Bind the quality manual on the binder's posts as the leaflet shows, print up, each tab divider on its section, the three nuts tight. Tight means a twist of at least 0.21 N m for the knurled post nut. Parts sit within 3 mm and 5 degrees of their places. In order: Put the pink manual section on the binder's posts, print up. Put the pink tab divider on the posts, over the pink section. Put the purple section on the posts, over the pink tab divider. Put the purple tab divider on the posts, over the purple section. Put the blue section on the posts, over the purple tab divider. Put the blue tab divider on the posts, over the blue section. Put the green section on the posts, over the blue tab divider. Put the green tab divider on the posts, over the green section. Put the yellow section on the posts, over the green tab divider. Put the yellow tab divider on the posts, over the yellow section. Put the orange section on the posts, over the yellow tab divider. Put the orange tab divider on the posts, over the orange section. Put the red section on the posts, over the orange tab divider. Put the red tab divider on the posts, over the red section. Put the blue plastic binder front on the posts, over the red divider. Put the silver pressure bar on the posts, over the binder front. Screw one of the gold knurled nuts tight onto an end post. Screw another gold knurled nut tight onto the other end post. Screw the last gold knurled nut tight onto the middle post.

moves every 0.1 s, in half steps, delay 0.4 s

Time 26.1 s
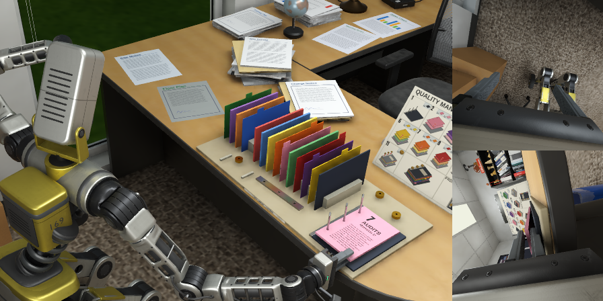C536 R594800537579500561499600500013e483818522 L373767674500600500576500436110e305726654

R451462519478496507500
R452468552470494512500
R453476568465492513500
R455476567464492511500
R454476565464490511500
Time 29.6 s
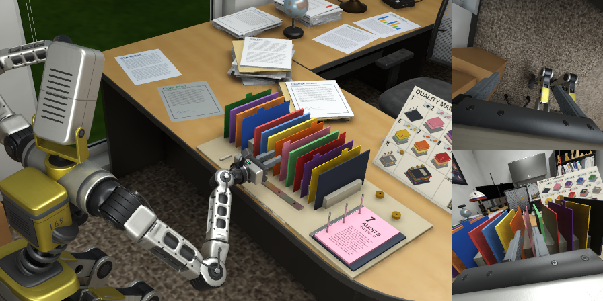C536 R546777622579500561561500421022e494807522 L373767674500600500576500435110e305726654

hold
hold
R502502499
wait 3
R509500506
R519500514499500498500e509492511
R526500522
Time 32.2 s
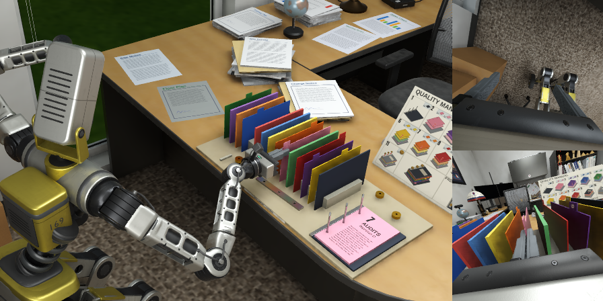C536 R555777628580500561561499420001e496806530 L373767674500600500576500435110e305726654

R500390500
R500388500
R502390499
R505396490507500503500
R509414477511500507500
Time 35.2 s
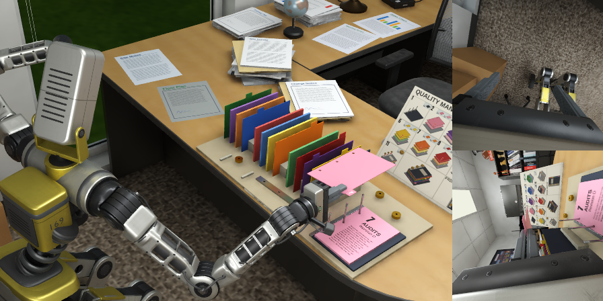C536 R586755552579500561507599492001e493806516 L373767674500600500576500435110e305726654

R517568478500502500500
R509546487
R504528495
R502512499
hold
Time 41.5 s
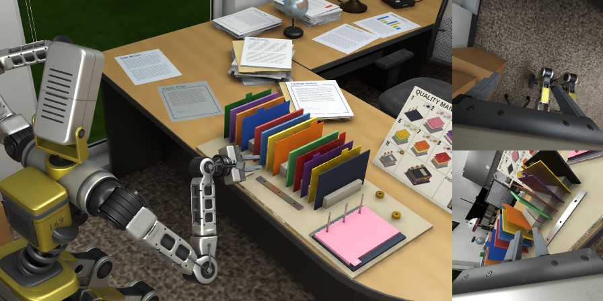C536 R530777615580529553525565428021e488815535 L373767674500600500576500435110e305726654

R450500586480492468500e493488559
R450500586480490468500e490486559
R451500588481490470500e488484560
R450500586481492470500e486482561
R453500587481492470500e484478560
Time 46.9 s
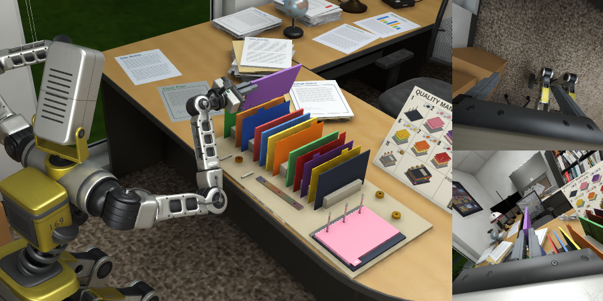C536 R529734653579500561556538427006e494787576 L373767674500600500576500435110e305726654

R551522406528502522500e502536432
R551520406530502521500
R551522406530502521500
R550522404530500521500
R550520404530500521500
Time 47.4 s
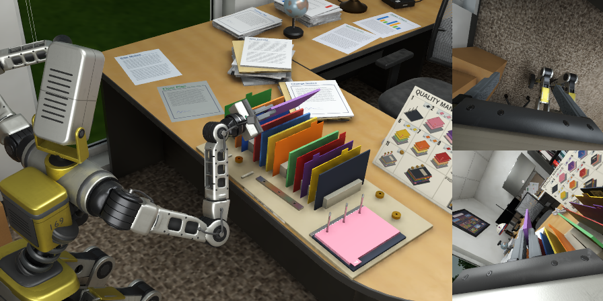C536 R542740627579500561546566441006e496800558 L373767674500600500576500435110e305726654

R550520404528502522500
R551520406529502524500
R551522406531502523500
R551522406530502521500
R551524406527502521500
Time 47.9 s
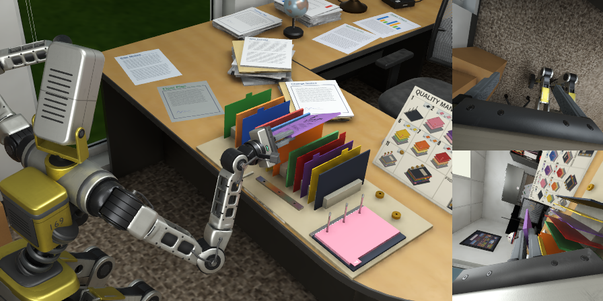C536 R555746602579500561530588462006e493809542 L373767674500600500576500435110e305726654

R553526407525500520500
R552534410523500518500
R552542415519502514500
R553550419514502510500
R553556424508502505500
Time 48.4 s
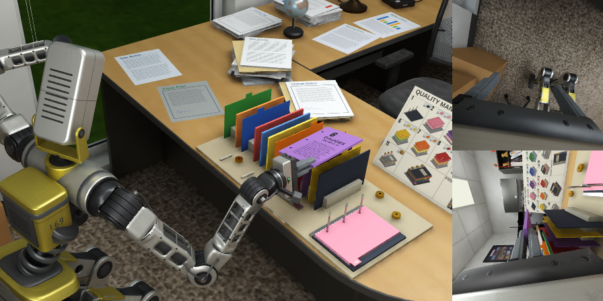C536 R569752577579500561510599487006e489813533 L373767674500600500576500435110e305726654

R553562426504502502500
R553566431
R551564435
R543556444
R533544455
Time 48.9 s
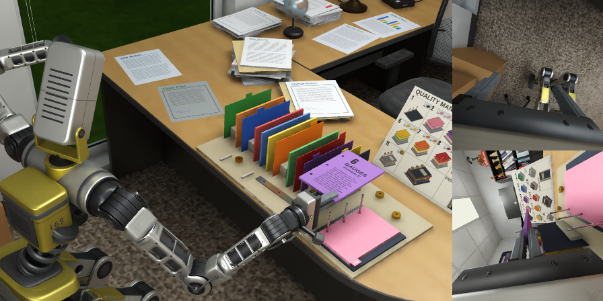C536 R583765555579500561501600499006e487815526 L373767674500600500576500435110e305726654

R521532473502500499500
R510522486
R503510498
hold
hold
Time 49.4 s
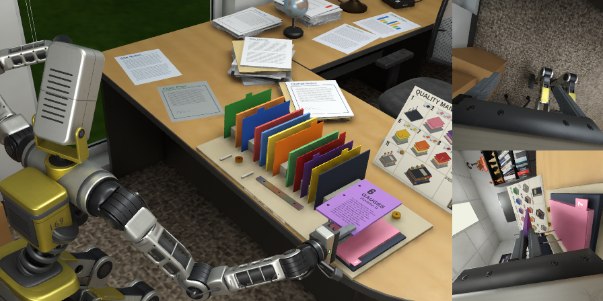C536 R594780540579500561500600499006e488813521 L373767674500600500576500435110e305726654

hold
hold
hold
R498496501
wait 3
R499494498501504502500
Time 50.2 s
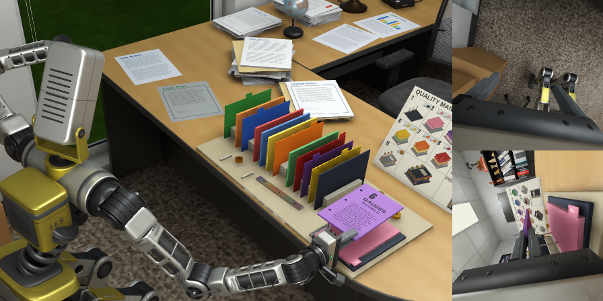C536 R595782539579500561500600500006e488813521 L373767674500600500576500435110e305726654

R499488498503506501500
R499496498503506501500
R499506498502506499500
R499506498
R499502498
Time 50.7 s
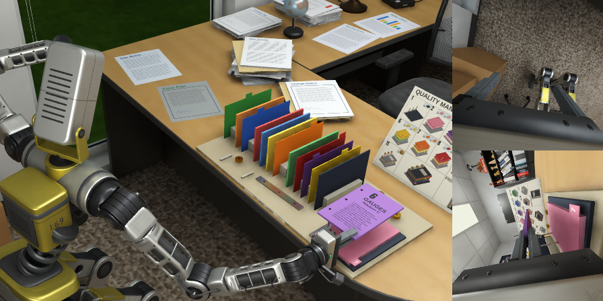C536 R594781539580500560500600500006e488813521 L373767674500600500576500435110e305726654

hold
hold
R500504500
R500510500
R500514500
R500512500
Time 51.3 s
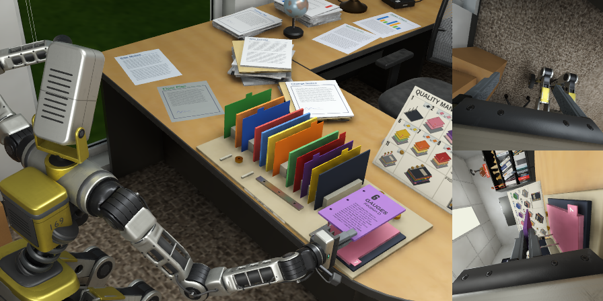C536 R594782539582500557500600500006e486815522 L373767674500600500576500435110e305726654

R500508500
hold
hold
hold
R498512501
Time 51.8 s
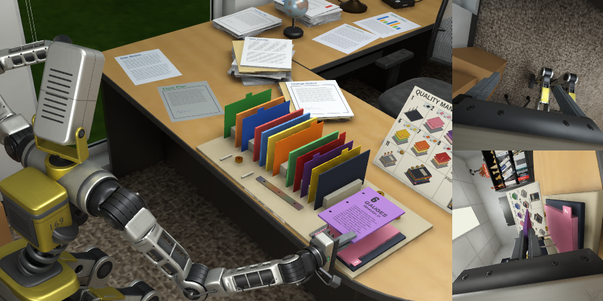C536 R594784539582500557500600500006e486815522 L373767674500600500576500435110e305726654

R498528501
R500544500
R500548500
R500546500
R500536500501500502510
R500520500501500502507
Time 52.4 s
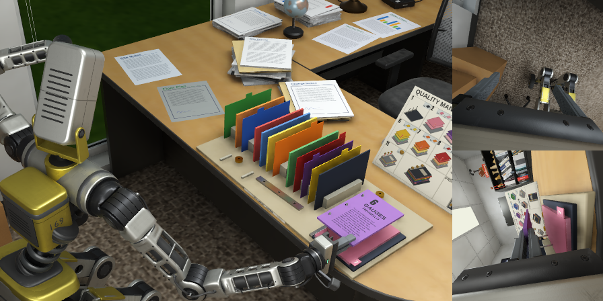C536 R594788539582500557500600500006e484817523 L373767674500600500576500435110e305726654

R498508501500500500500
hold
hold
hold
R503498482
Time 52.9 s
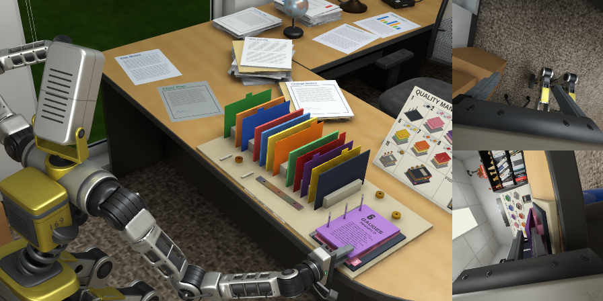C536 R594798539582501557499600500016e482819524 L373767674500600500576500435110e305726654

R503498460
R504498443
R499494439500500500509
R483478451495498503500
R467462474487496506500
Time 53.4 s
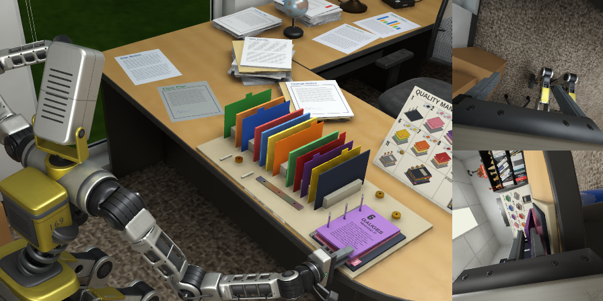C536 R594798536582500557499600500013e482819524 L373767674500600500576500436110e305726654

R464464506478496509500
R467476530471494514500
R469484544467492516500
R470482545465490515500
R470484545465490515500
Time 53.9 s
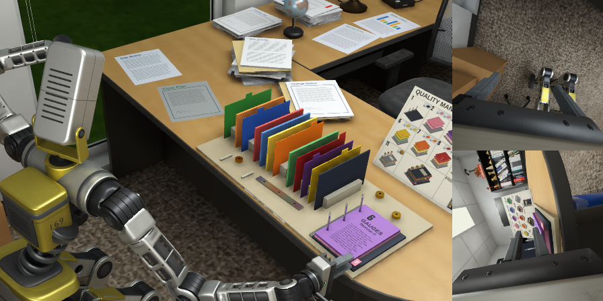C536 R590792525581506558497600494022e482816515 L373767674500600500576500435110e305726654

R470484543465492515500
R470484543466492517500
R469480544466490514500
R469480544465490513500
R468482546466490510500
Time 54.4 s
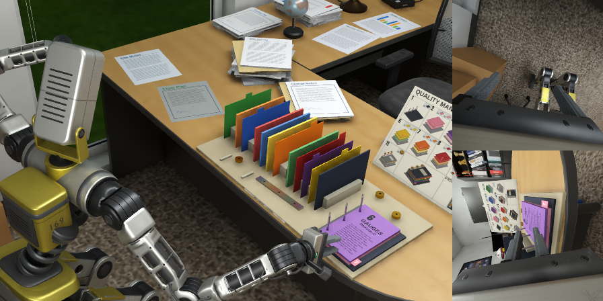C536 R582788537574536557484592463022e483812506 L373767674500600500576500435110e305726654

R467482549464488504500
R469482553465486494500
R474486552469486484500
R478490552474486478500
R482492547480486472500
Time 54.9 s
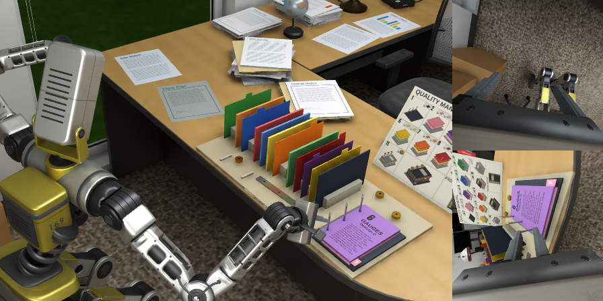C536 R574783547565559548478575438022e490800500 L373767674500600500576500435110e305726654

R486494545485486469500
R488498541489486467500
R490496540490486466500
R490496540490484466500
R490496540489486464500
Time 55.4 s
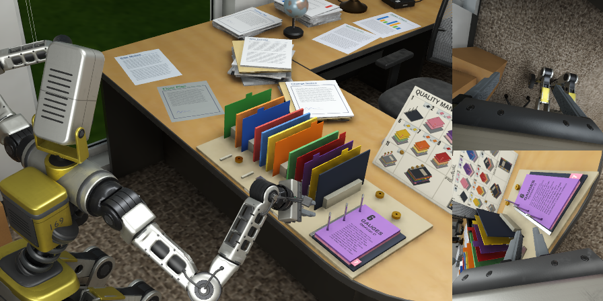C536 R567780562570559539499556417022e493793498 L373767674500600500576500435110e305726654

R489498538489486464500
R489496538490486466500
R489496538490486466500
R488496541490486466500
R487496539490486466500
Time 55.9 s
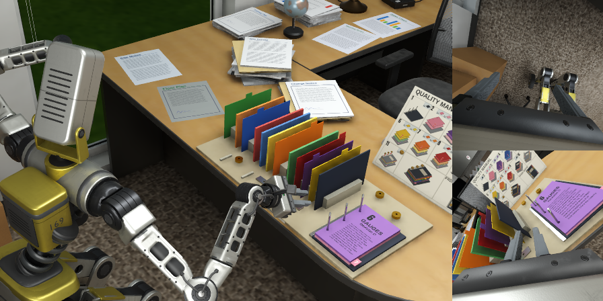C536 R565779573581540544526543413022e490798498 L373767674500600500576500435110e305726654

R487496539490486466500
R485496540490484466500
R487498544490486466500
R494498554491488468500
R503496564493490474500
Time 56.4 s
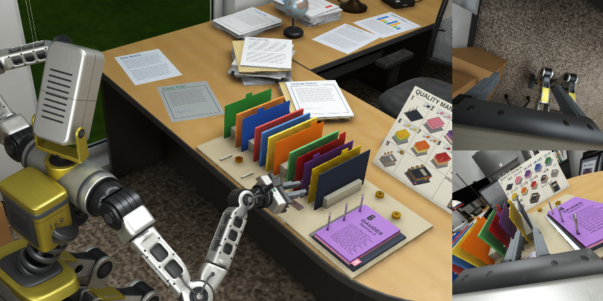C536 R562778582584520551546525415022e487802498 L373767674500600500576500435110e305726654

R511496559496494486500
R515498545
R509500525
R503500508500500500500
hold
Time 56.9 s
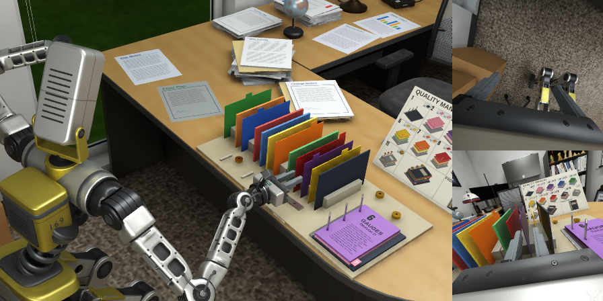C536 R561777597580501560560500420022e487806504 L373767674500600500576500435110e305726654

hold
hold
hold
R502500499
R502502499
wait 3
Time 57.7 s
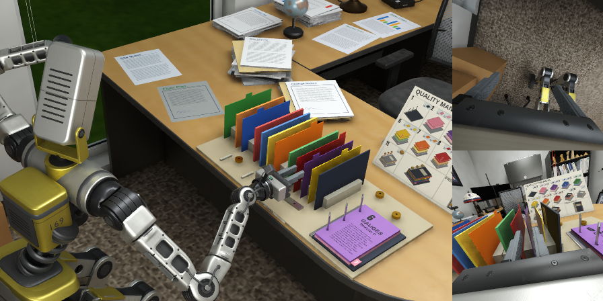C536 R562777602580500560560500420022e489807510 L373767674500600500576500435110e305726654

R509500506
R519500514
R526500522
R529500524
R527500521
R522500517
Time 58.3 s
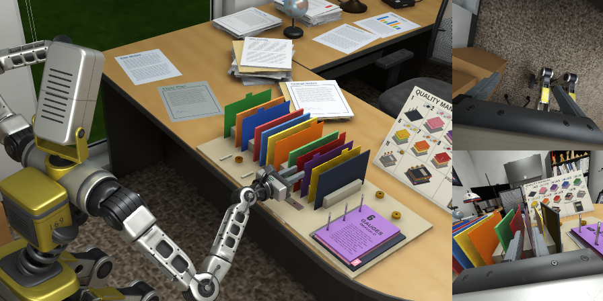C536 R563777602580500560560500420022e490807510 L373767674500600500576500435110e305726654

R511500510
hold
R500500500
R500500500499500498478
hold
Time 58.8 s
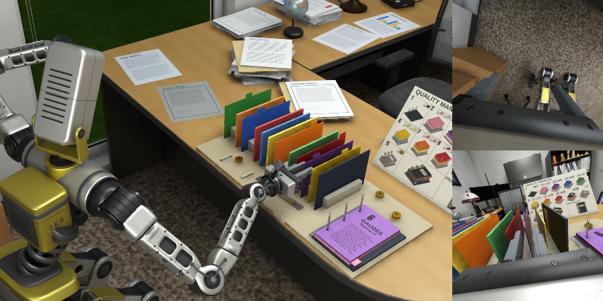C536 R570777607580500560560500420022e493806517 L373767674500600500576500435110e305726654

hold
hold
hold
hold
R502482499e510484494
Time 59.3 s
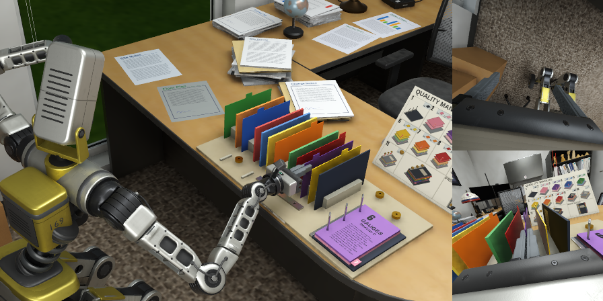C536 R570777608580500560560499420001e494806517 L373767674500600500576500435110e305726654

R502460499
R500430500
R500412500500500500500
R500396500
R501392497
R501396494504500502500
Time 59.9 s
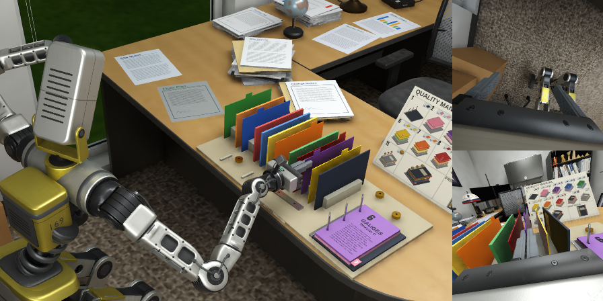C536 R570771608580500560560499420001e496803517 L373767674500600500576500435110e305726654

R501410487511500507500
R504448476520500513500
R506488465526500519500
R507510462528500522500e488514474
R506512461530500521500
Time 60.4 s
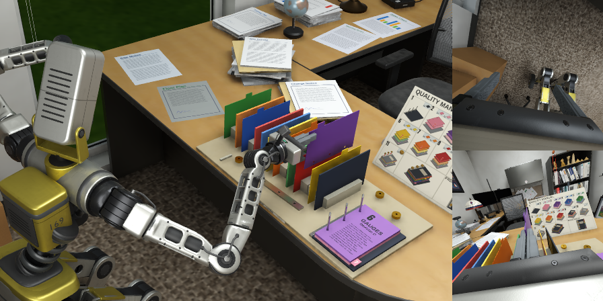C536 R571745607580500560560502420001e504790521 L373767674500600500576500435110e305726654

R506512461530500521500
R507514462531500523500
R507512462531500523500
R507512462529500524500
R506512461528500522500
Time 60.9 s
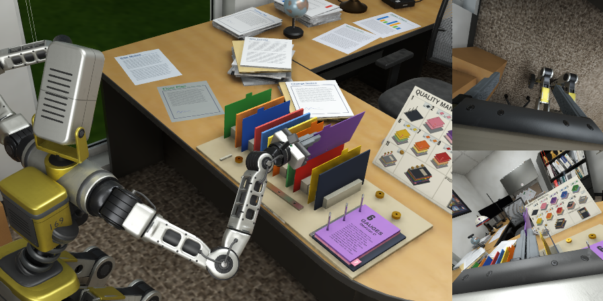C536 R572742598580500560557532425001e503790517 L373767674500600500576500435110e305726654

R506512461528500522500
R507512462528500522500
R507512462529500524500
R507514462531502523500
R506514461530502521500
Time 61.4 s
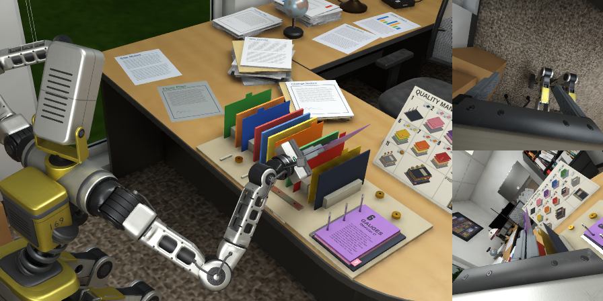C536 R573746587579500561547563438001e499797515 L373767674500600500576500435110e305726654

R506512461528500522500
R507510462528500522500
R507512462529500524500
R509514461529500524500
R508514460528500522500
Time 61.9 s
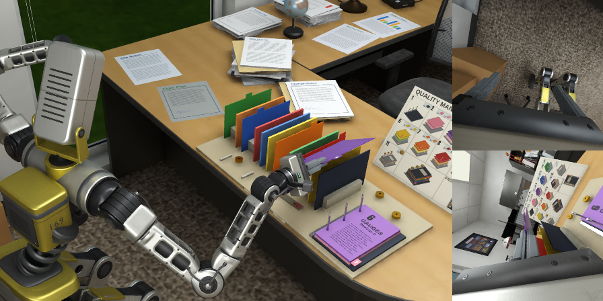C536 R575749577580500560532585459001e494804516 L373767674500600500576500435110e305726654

R511518458528502522500
R521532447527502521500
R530548436526500519500
R540562432517500513500
R545568433509500506500
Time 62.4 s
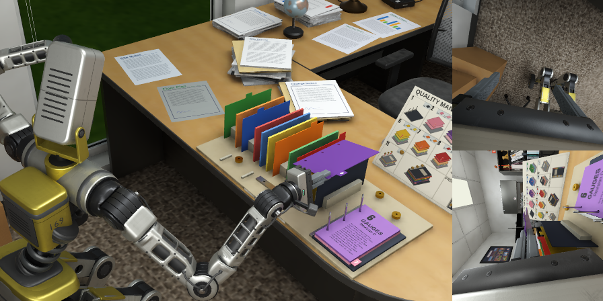C536 R577753567579501561512598483001e491809517 L373767674500600500576500435110e305726654

R547574437
R547570439
R541560448500502500500
R533548458
R519534474
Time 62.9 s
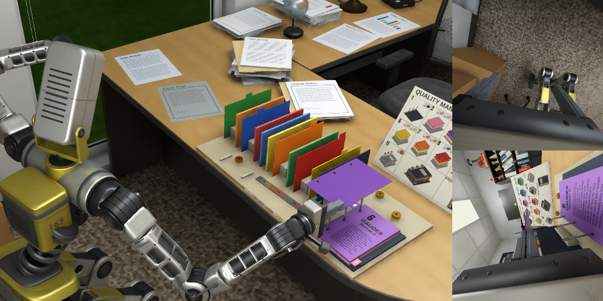C536 R586768550579500561500600500001e487813516 L373767674500600500576500435110e305726654

R510524489
hold
R500504500
hold
hold
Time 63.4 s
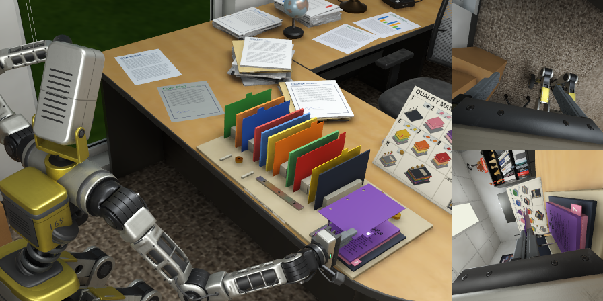C536 R594781539580500561500600500001e486812515 L373767674500600500576500435110e305726654

R500506500
R500512500
R500514500
R499512498
hold
hold
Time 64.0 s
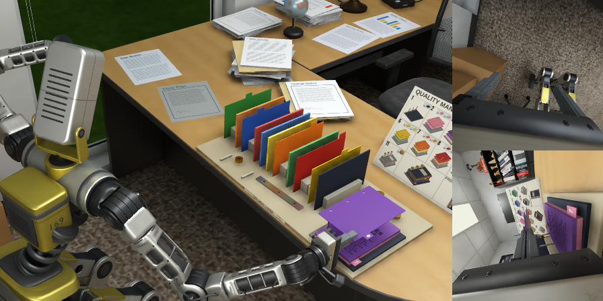C536 R595782539580500560500600500001e486813515 L373767674500600500576500435110e305726654

hold
R501512502
R500526500
R500540500
R500544500
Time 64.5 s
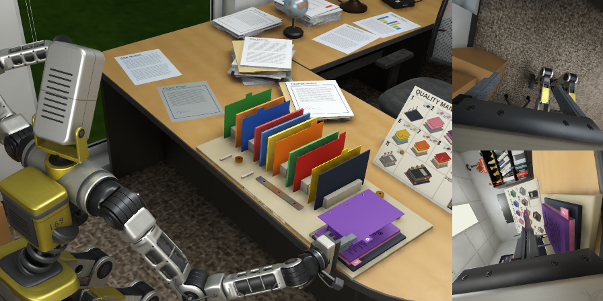C536 R594785538580500560500600500001e485814515 L373767674500600500576500435110e305726654

R498542501
R498532501501500502510
R500518500501500502508
hold
hold
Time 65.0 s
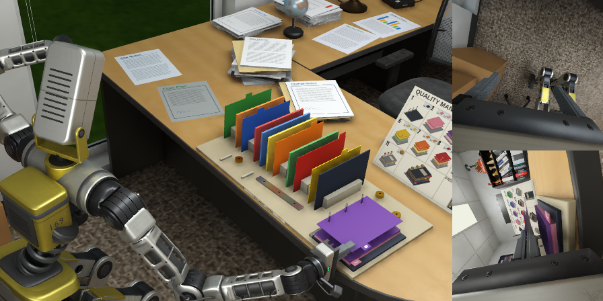C536 R594794539580500560500600500001e483816517 L373767674500600500576500435110e305726654

hold
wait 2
R503500482
R504500462
R502498444
R497494440499500498514
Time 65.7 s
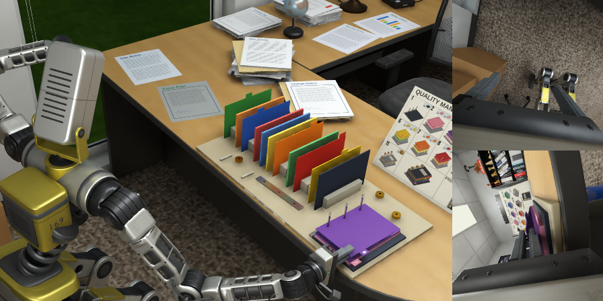C536 R594797539580501560499600500007e482817518 L373767674500600500576500435110e305726654

R480476454494498499500
R459462476488496500500
R443464515478494500500
R438476549468492499500
R439482565463492498500
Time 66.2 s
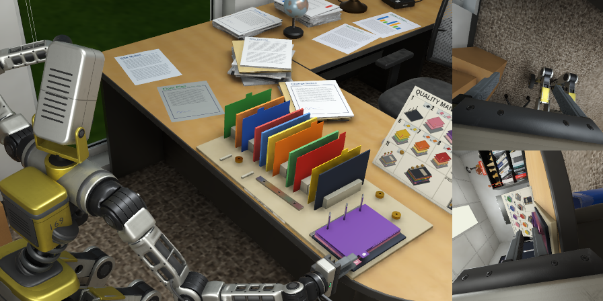C536 R594796527580500560500600500021e483815514 L373767674500600500576500435110e305726654

R438482566463492498500
R438482566463490498500
R438482563463490498500
R438482563463490498500
R438482566463490498500
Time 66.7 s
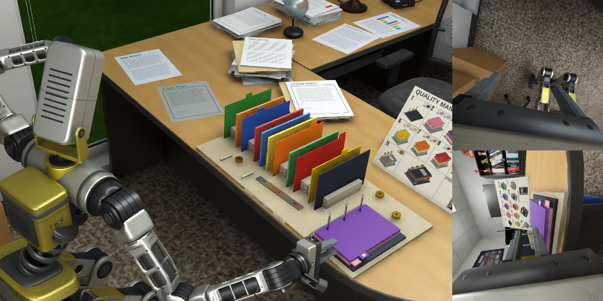C536 R581789534577514563501597478021e476817506 L373767674500600500576500436110e305726654

R439482567465490496500
R440482569465490494500
R440484574465490489500
R443484581467490485500e538458485
R446486586470490479500
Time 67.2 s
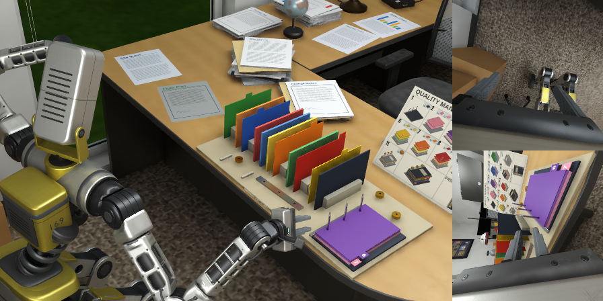C536 R562783553572536560506582444021e474814500 L373767674500600500576500435110e305726654

R449488592472490475500
R455490593477492472500
R461492591481492470500
R465496591486490466500
R470496590487490465500
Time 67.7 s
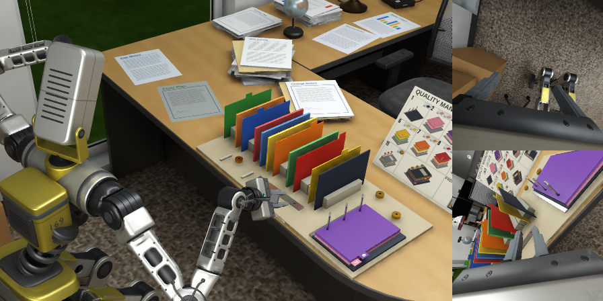C536 R547780574573543553521559423021e483804496 L373767674500600500576500435110e305726654

R472498591490490466500
R472498591490490466500
R471498592489488464500
R469496593489488464500
R468498591489490464500
